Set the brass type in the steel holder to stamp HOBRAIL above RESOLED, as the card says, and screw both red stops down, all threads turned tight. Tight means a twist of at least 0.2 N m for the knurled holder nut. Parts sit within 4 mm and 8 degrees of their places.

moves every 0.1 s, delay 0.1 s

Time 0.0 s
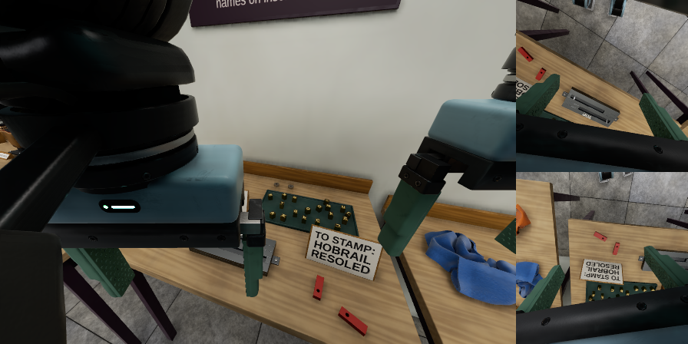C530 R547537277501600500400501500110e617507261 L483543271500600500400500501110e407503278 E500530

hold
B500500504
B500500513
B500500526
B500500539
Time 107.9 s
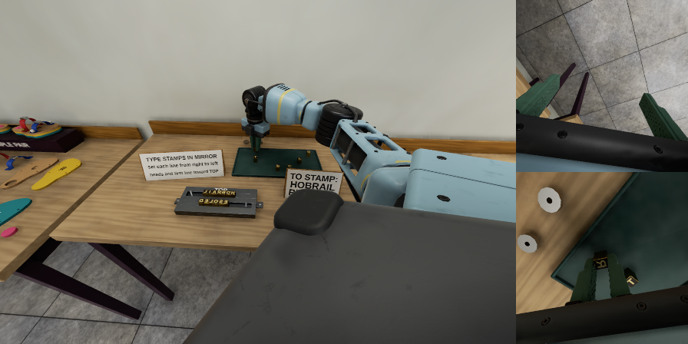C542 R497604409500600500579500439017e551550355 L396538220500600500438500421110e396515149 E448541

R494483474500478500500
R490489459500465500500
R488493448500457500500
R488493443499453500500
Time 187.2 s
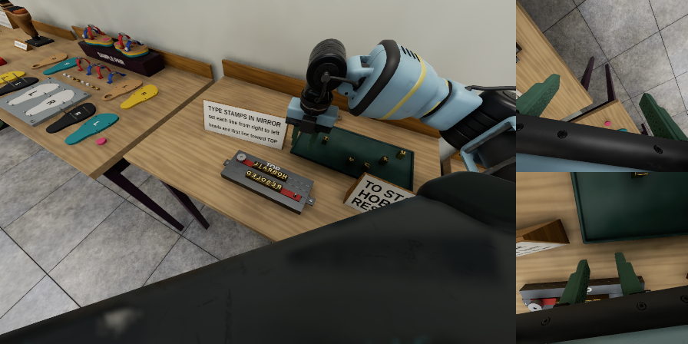C556 R537594340499600500597501476036e607551310 L409534284500600500404500471110e369511226 E483556

R542500527500471499500
R539502533501470499500
R535503538501471499500
R532504543500471499500
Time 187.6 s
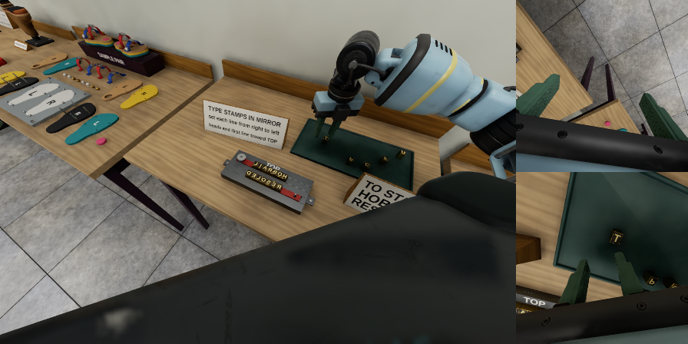C556 R554594353500600500598500519036e613550306 L409534284500600500404500471110e369511226 E483556

R530504547500470500500
R529505548501470500500
R529505546501471499500
R529505544501471499500
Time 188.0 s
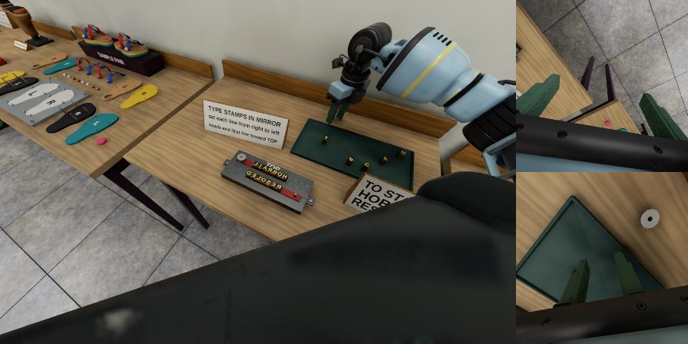C556 R567596374500600499581501559036e608549309 L409533284500600500404500471110e369511226 E483556

R525503537501475500500
R519502527501481500500
R510501515501490499500
R503501506501496499500
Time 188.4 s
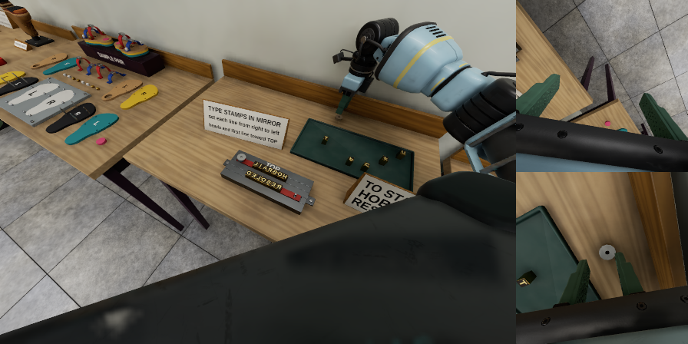C556 R576597385499600500561501579036e602548313 L409533284500600500404500471110e369511226 E483556

hold
hold
hold
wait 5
R502505498
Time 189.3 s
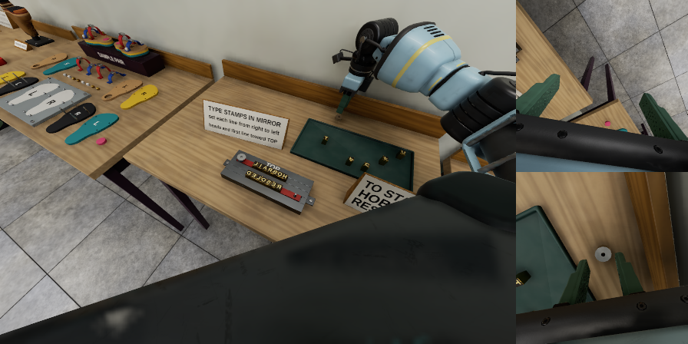C556 R576597386500600500560500580036e602548314 L409534284500600500404500471110e369511226 E483556

R503510497
R502516498
R500520500
R500520500
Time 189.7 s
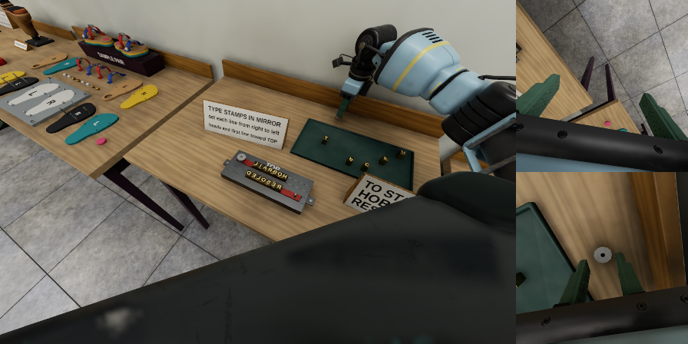C556 R576603385500600500560500580036e602551313 L409533284500600500404500471110e369511226 E483556

R500515500
R500508500
R500503500500500500464
hold
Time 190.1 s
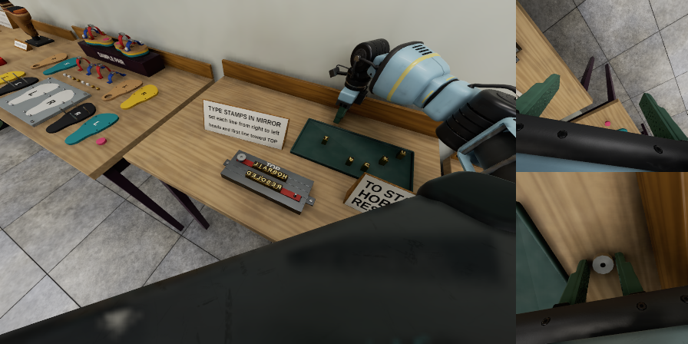C556 R576608385500600500560500580036e602553313 L409533284500600500404500471110e369511226 E483556

hold
hold
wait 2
R500499500
R500494500
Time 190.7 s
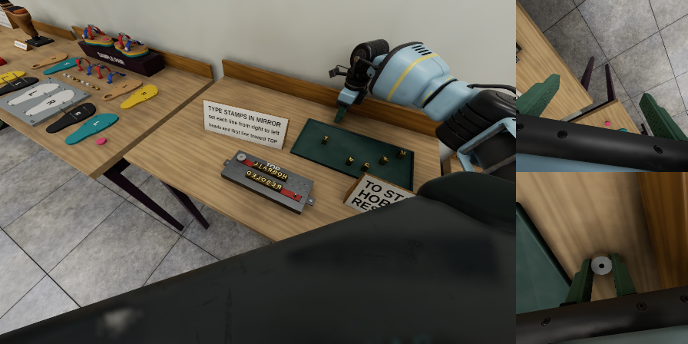C556 R577608385500600500560500580026e602553312 L409533284500600500404500471110e369511226 E483556

R500486500
R500477500
R499473499500499500500
R495477493500492500500
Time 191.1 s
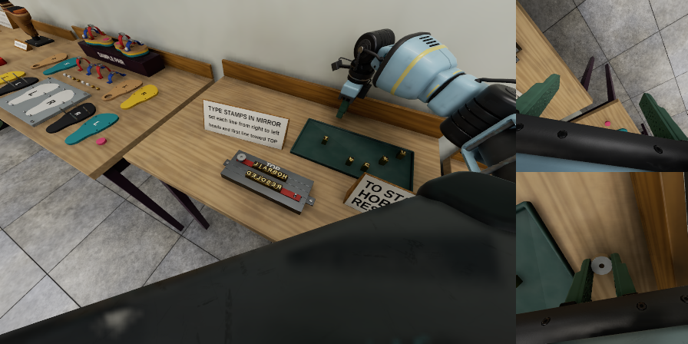C556 R576600385500600500560500580026e603549313 L409533284500600500404500471110e369511226 E483556

R491485485500482500500
R484491474500467500500e517494491
R477495463500455500500
R474496457499449500500
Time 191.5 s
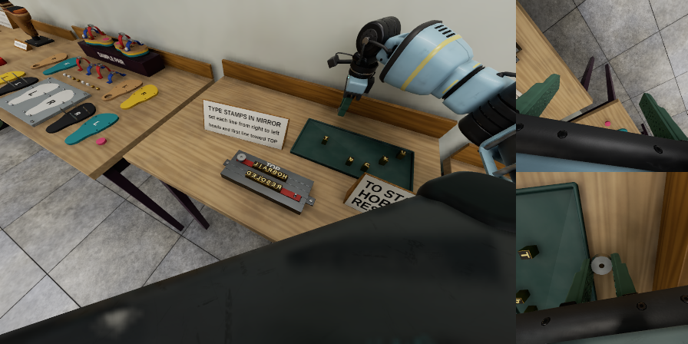C556 R570595374500600501518499598026e610547309 L409533284500600500404500471110e369511226 E483556

R473495456499447500500
R472495457499447500500
R472496456500446500500
R473497456500446500500
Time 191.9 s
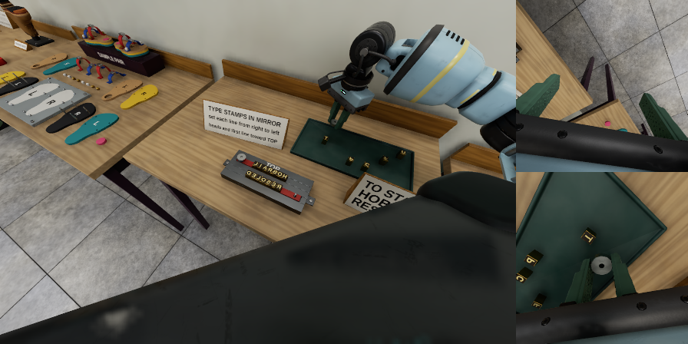C556 R558593355500600501442499581026e615547304 L409533284500600500404500471110e369511226 E483556

R473498456499447500500
R473500457499447500500e500499500
R473501457500447500500e498497502
R472502456500447500500
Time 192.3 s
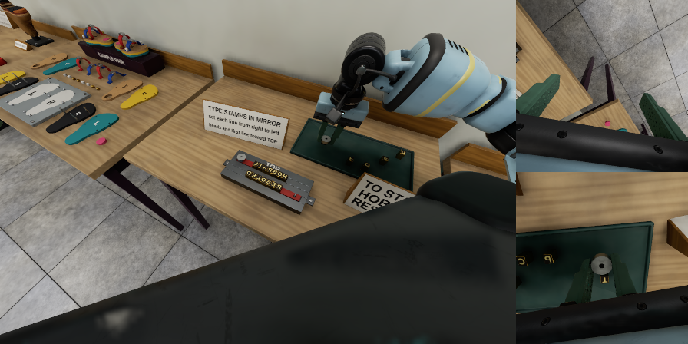C556 R547593336500600501401500514026e616547304 L409533284500600500404500471110e369511226 E483556

R472503456500447500500
R473504457500448500500
R473505457500448500500
R473505457500447500500
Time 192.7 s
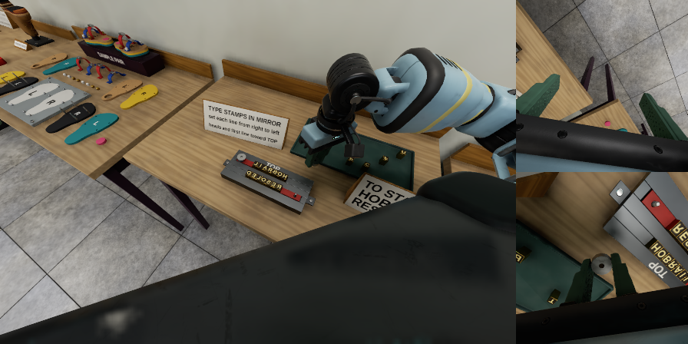C556 R535594317500600501421500439026e611549308 L409533284500600500404500471110e369511226 E483556

R474505458500449500500e476505514
R479505466499459500500e477502513
R485505475499469500500
R492505487500484500500
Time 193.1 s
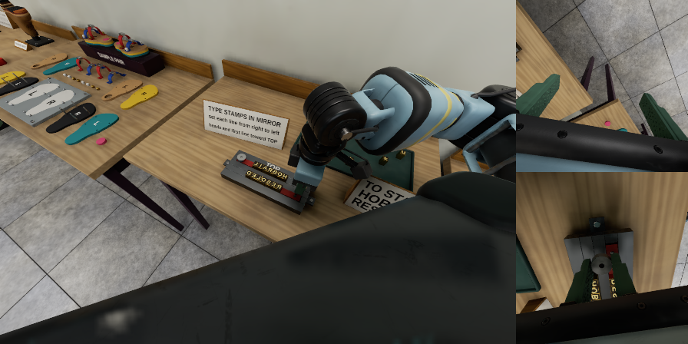C556 R526596302500600500473500404026e601551313 L409533284500600500404500471110e369511226 E483556

R497503496500495500500
hold
R500501500500500500500
R500500500
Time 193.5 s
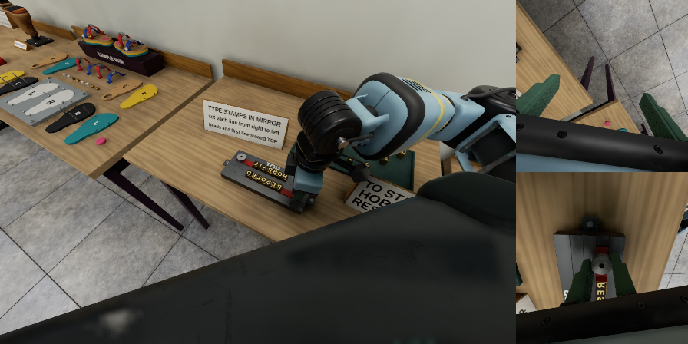C556 R525597301500600500478500402026e600551314 L409533284500600500404500471110e369511226 E483556

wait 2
R499500500
hold
R498500500
R497500501
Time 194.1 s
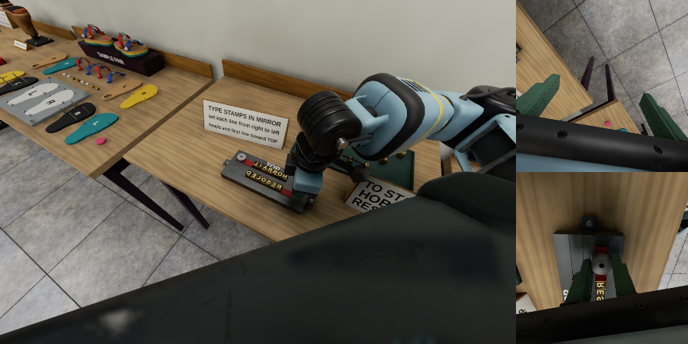C556 R525597301500600500478500403026e600552314 L409533284500600500404500471110e369511226 E483556

R498502501
R499504500
R500506500
R500507500
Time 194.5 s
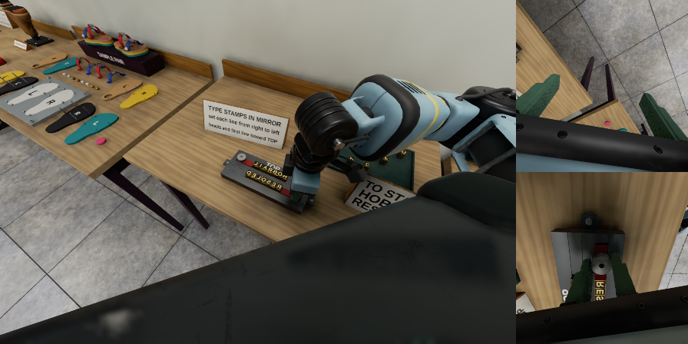C556 R524599301500600500478500403026e599552314 L409533284500600500404500471110e369511226 E483556

R500506500
R500506500
R500504500
hold
